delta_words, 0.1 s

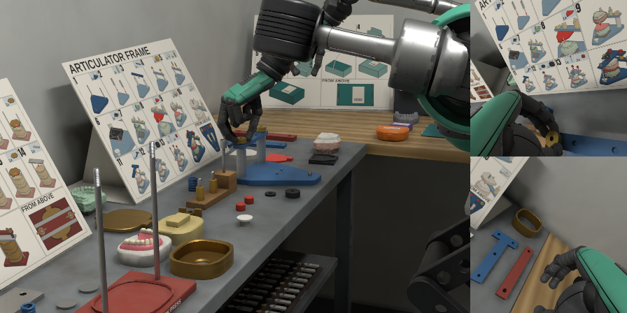R 168 304 1882, 0 100 1, -92 -1 39, 30, tips 15 24 124, 24 69 125, 6 70 125, -10 40 66, -22 39 59. L 6 378 1520, 0 100 0, 98 0 20, 14, tips 16 -31 124, 23 -60 125, 6 -61 125, -10 -41 57, -22 -41 51. Base. Camera 479, 0 27 96, 100 1 0

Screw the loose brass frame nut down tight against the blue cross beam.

R right 0 open 1t500500500i500500500m500501500r500500499l500500500 L left 1 near 1 cw 3 close 14t501467485i497516494m499516492r499498499l500499500 B500500500
